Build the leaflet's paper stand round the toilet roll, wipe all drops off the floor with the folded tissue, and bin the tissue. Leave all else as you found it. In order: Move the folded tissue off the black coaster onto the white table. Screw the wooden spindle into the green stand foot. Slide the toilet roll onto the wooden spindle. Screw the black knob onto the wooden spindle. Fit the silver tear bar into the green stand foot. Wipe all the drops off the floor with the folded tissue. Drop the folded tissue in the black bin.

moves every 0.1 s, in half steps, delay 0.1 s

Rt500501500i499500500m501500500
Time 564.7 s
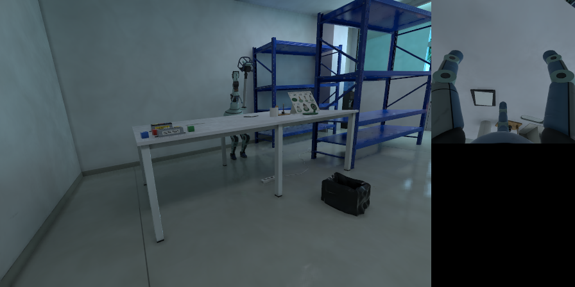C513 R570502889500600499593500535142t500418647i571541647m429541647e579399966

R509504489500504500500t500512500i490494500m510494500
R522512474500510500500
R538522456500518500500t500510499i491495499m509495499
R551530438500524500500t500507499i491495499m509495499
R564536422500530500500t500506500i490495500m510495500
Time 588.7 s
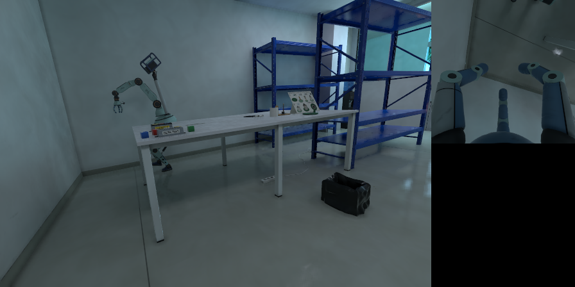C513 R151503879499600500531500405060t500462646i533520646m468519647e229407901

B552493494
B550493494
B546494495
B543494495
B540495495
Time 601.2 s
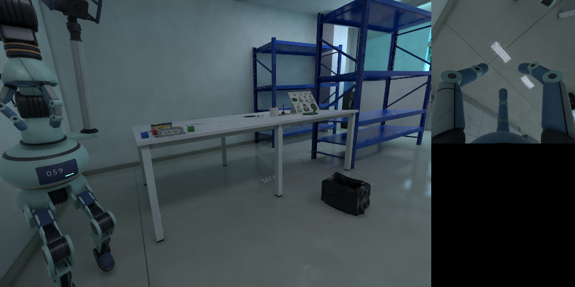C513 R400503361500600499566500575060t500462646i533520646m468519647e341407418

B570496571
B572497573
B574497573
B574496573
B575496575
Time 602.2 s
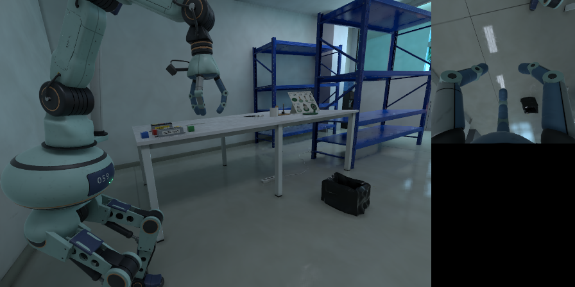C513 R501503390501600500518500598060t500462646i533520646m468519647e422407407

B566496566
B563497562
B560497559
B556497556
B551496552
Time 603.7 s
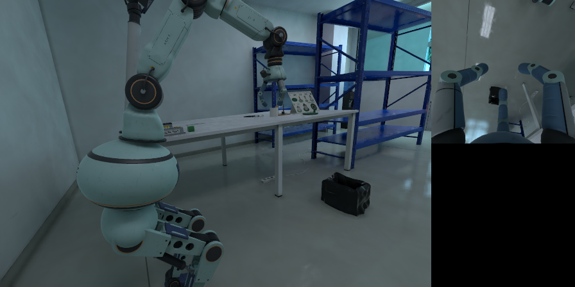C513 R564503450501600500474500597060t500462646i533520646m468519647e484407431

hold
hold
hold
hold
B503500500
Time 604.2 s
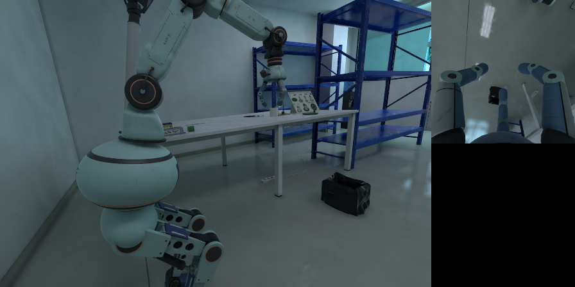C513 R563503449501600500474500597060t500462646i533520646m468519647e484407431

B506499499
B510499498
B514499497
B518498497
B521498496
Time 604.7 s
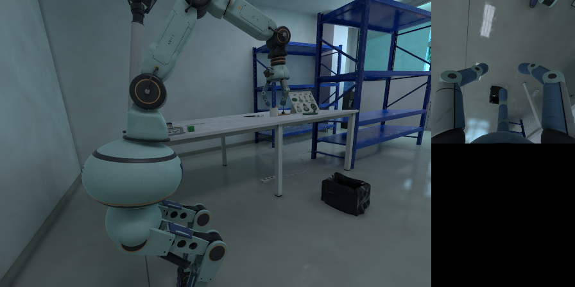C513 R569503451501600500475500597060t500462646i533520646m468519647e490407433

B524498496
B527497495
B530497494
B534497494
B537496493
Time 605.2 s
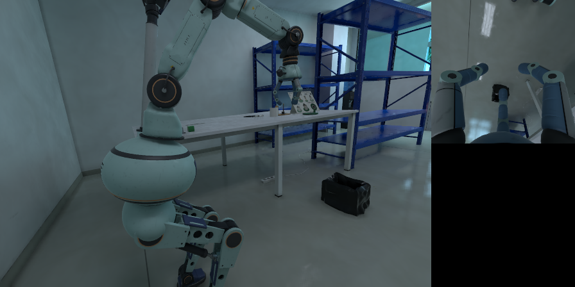C513 R584503453501600500477500597060t500462646i533520646m468519647e505407437

B540496493
B543496492
B546495492
B548495491
B551495491
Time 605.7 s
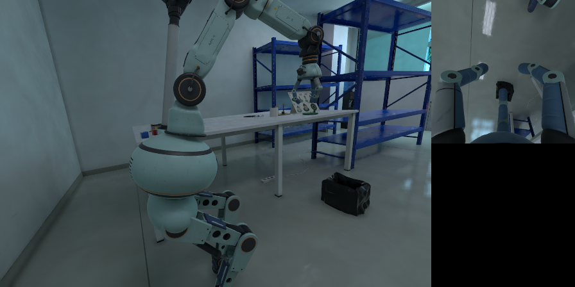C513 R608503456501600500480500598060t500462646i533520646m468519647e528407443

B554495490
B556494490
B558494489
B561494489
B564493488
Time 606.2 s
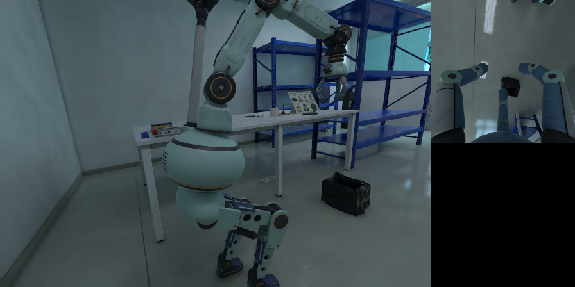C513 R639503460501600500483500599060t500462646i533520646m468519647e559407449

B565493488
B567493488
B568493488
B569493487
B571492487
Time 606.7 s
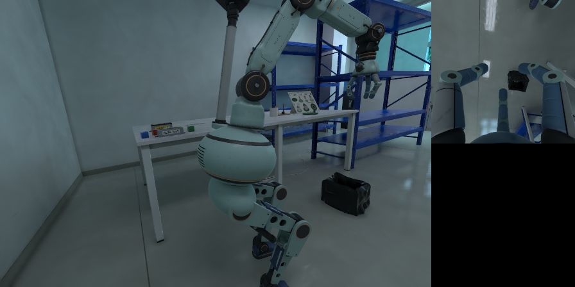C513 R675503462501600500488500599060t500462646i533520646m468519647e595407455

B573492487
B574492487
B575492486
B574492486
B575492486
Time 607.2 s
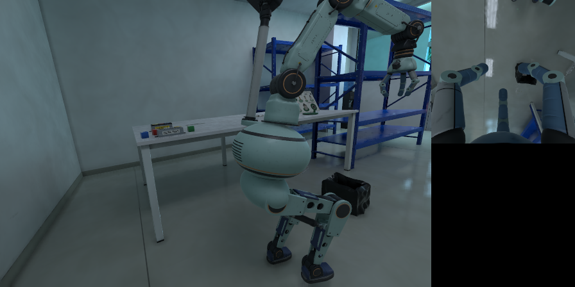C513 R716503462501600500493500600060t500462646i533520646m468519647e635407460

B577492486
B577492486
B577492486
B577492486
B575492487
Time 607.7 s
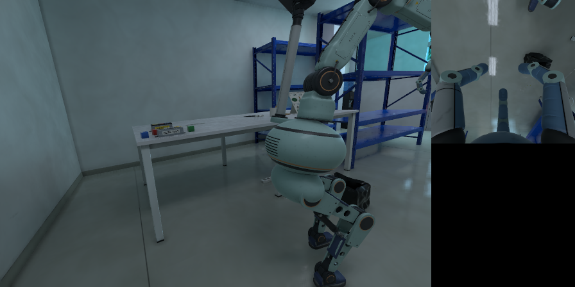C513 R757503461501600500498500600060t500462646i533520646m468519647e676407463

B576492487
B576492486
B574492486
B573492486
B572492487
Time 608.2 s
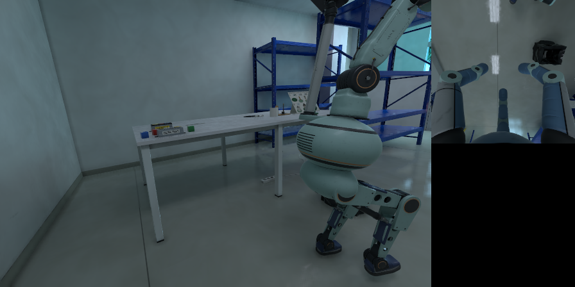C513 R798503457501600500504500600060t500462646i533520646m468519647e717407463

B572493487
B570493488
B568493488
B565493488
B564493488
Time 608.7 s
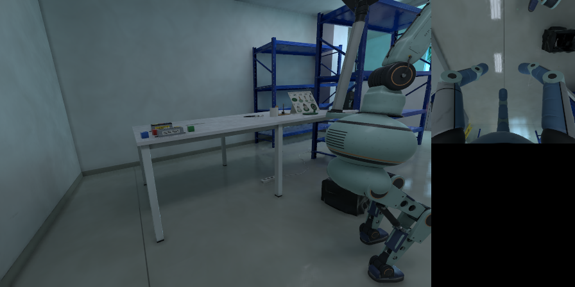C513 R835503452501600500508500600060t500462646i533520646m468519647e754407462

B563493488
B561494489
B558494489
B556494490
B553495491
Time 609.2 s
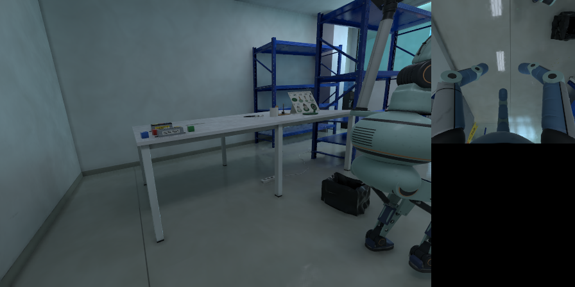C513 R867503446501600500512500599060t500462646i533520646m468519647e787407459

B550495491
B548495491
B545495492
B542496492
B539496493
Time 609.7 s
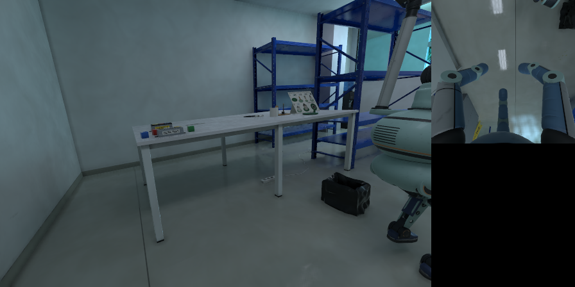C513 R892503440501600500516500599060t500462646i533520646m468519647e812407456

B536497493
B533497494
B529497495
B526497496
B523498496
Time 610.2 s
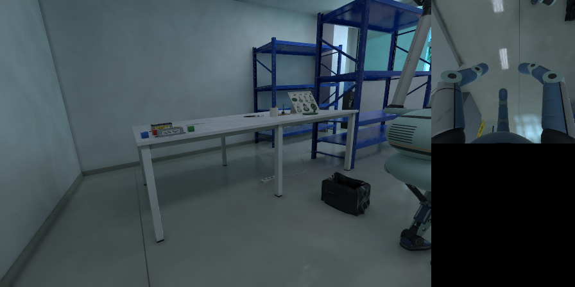C513 R908503436501600500518500598060t500462646i533520646m468519647e829407454

B519498496
B515498497
B512499498
B509499498
B505500499
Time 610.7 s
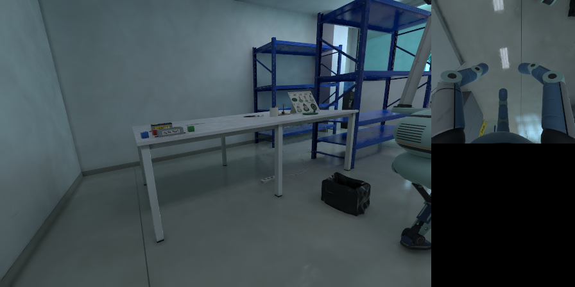C513 R916503434501600500519500598060t500462646i533520646m468519647e837407452

hold
B503499504
B506498509
B511497515
B515496521
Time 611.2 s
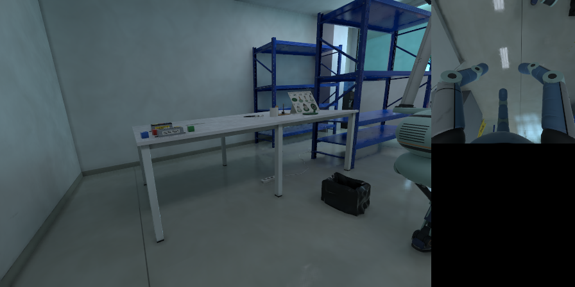C513 R919503436501600500516500599060t500462646i533520646m468519647e840407452

B519495526
B522495532
B526494537
B530493542
B534492547
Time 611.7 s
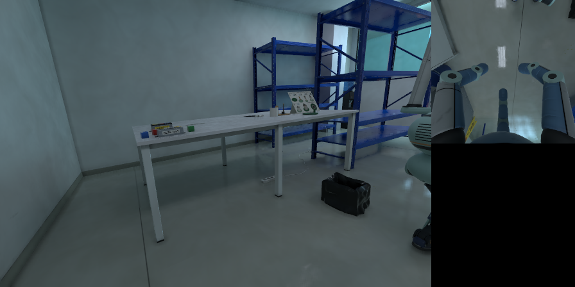C513 R934503449501600500504500600060t500462646i533520646m468519647e853407455

B537492552
B540492556
B543491561
B546490565
B548490568
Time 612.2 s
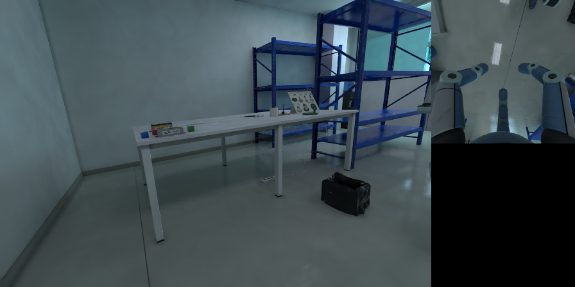C513 R955503475501600500482500598060t500462646i533520646m468519647e875407463

B550490571
B552489574
B555489578
B557489580
B558489581
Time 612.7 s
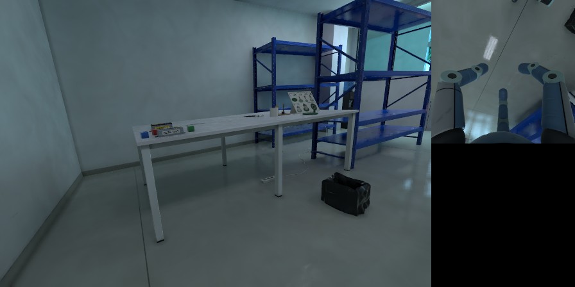C513 R974503514501600500455500589060t500462646i533520646m468519647e900407481

B559489582
B560488584
B560488585
B560489586
B562489587
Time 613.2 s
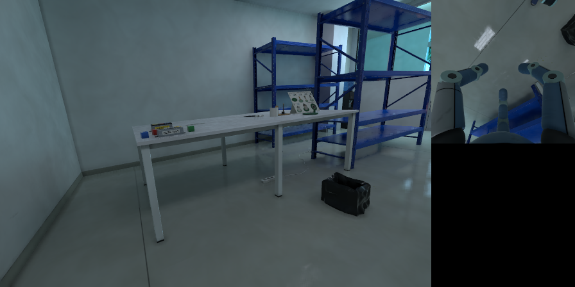C513 R981503563501600500429500571060t500462646i533520646m468519647e921407508

B561488586
B561488585
B559488583
B558489582
B557489581
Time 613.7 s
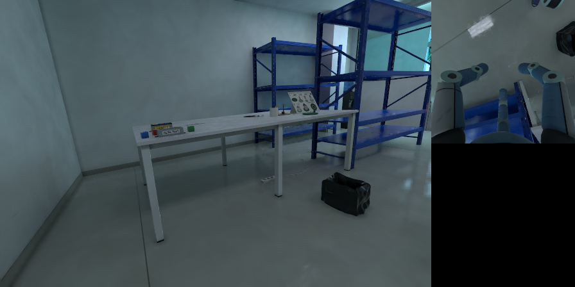C513 R972503612501600500411500545060t500462646i533520646m468519647e933407541

B556489579
B554489576
B552490574
B550490571
B548490568
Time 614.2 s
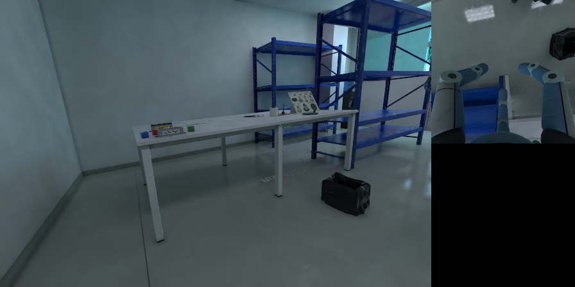C513 R950503650500600501402500517060t500462646i533520646m468519647e933407571

B545490563
B542491559
B539491555
B536492551
B533493546
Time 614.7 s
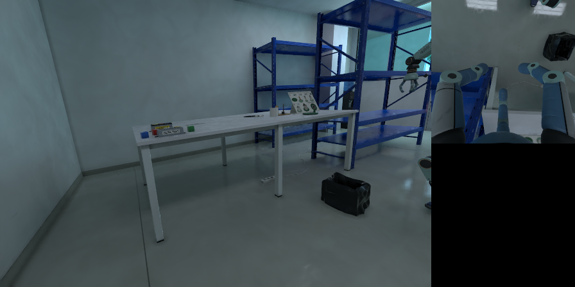C513 R928503676500600501400500496060t500462646i533520646m468519647e928407594

B529493541
B525494537
B521495531
B518495525
B514496519
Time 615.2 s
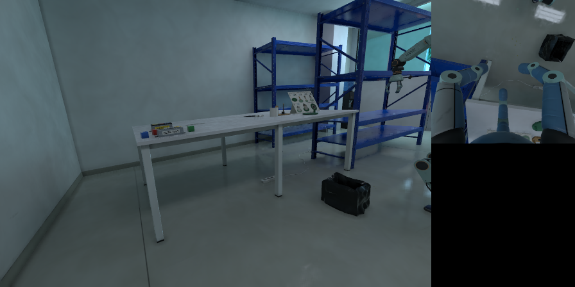C513 R912503688500600501402500483060t500462646i533520646m468519647e923407607

B510497514
B505499508
hold
hold
hold
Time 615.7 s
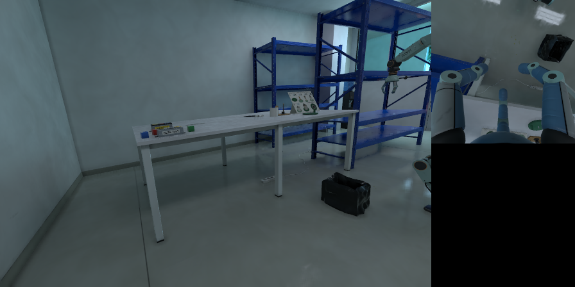C513 R908503690500600501402500480060t500462646i533520646m468519647e921407610

hold
hold
hold
R500498500
R500488500e500490500
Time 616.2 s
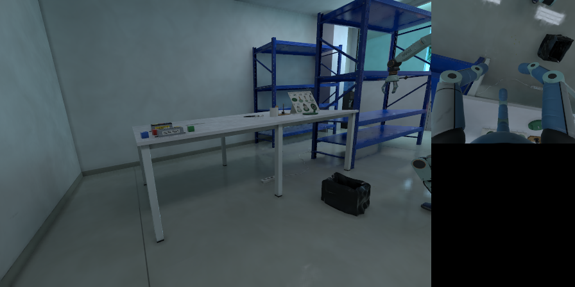C513 R908503690500600501402500480060t500462646i533520646m468519647e921407610

R500474500e501474499
R500460500e501462499
R500450500e500458497
R499448501e502458496
R499456501e501460499
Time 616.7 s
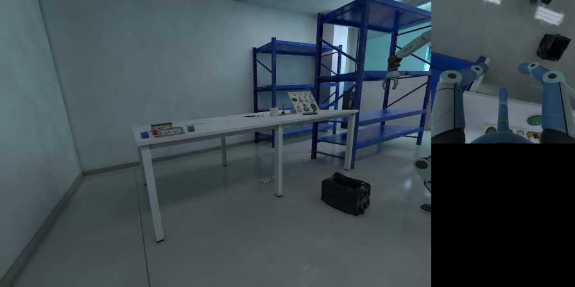C513 R908492690500600501402500480060t500462646i533520646m468519647e922398609

R500462500e500460500
R500460500e500458500
R501458501e500456500
R500458500e501456501
R500464500e500456503
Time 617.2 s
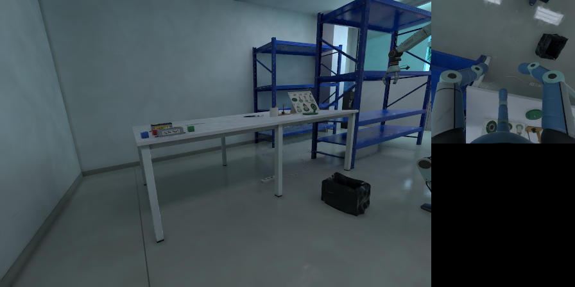C513 R908480690500600501402500480060t500462646i533520646m468519647e922386609

R500474500e500458506
R500490500
hold
R500502497
hold
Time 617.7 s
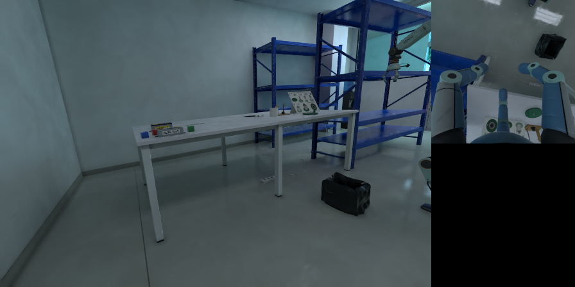C513 R908478690500600501402500480060t500462646i533520646m468519647e922381610

hold
R476504501500492500500
R451510497500484500500
R424516495500476500500
R404518495500470500500
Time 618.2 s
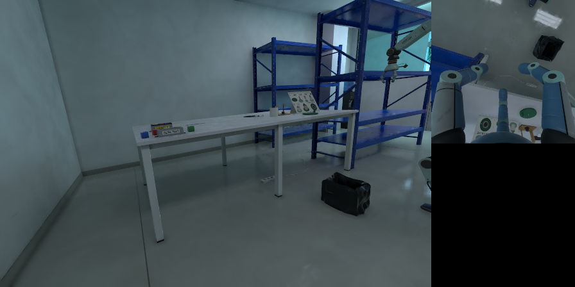C513 R899480689500600501405500470060t500462646i533520646m468519647e918382611

R388522496500466500500
R378524494500462500500
R373526491499460501500
R373524486500460503500
R375524481500462503500
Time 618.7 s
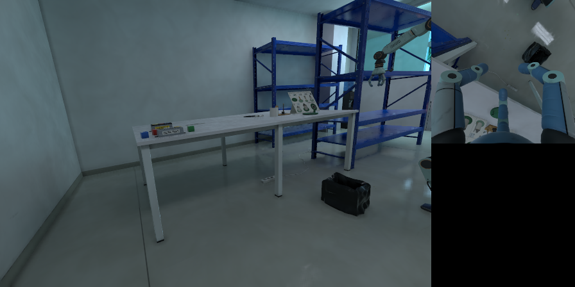C513 R866486686501600500421501439060t500462646i533520646m468519647e905389616

R378522476501462501500
R376524469500462500500
R378522467499462501500
R385520469500464503500
R395518471500468503500
